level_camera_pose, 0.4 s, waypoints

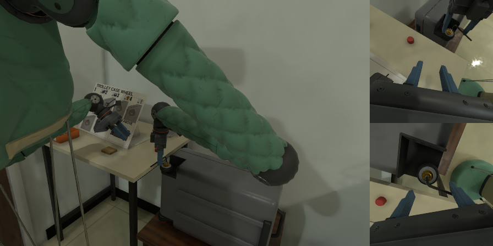R -74 499 886, 0 100 0, 3 0 -100, 80. L -250 449 986, 71 70 -10, -14 0 -99, 40. Base. Camera 559, 2 35 94, 100 -7 0
R482625472500600500503500400080 L438612496571570490486500401040 B500500500

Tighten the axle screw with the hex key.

R475625492500600500512500401080 L438612497
